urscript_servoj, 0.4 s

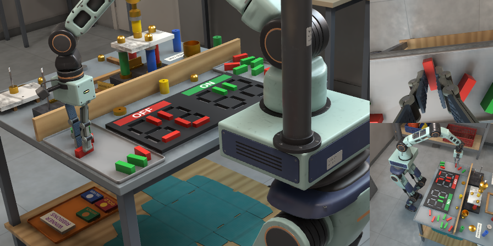R joints -5 53 29 88 -32 47 -52, 539 226 39, 0 0 -100, 99 15 0, 15. Torso joints 373. Base. Camera -713 952 750, 68 -59 -43, -68 -73 -8
servoj([-0.0844, 0.9329, 0.5008, 1.5401, -0.5657, 0.8166, -0.9087])
rq_move(227)
set_torso([0.373])
set_base([0.000, 0.000, 0.0000])

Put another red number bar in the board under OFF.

servoj([-0.0503, 0.8644, 0.5234, 1.5730, -0.5379, 0.8513, -0.9263])
rq_move(239)
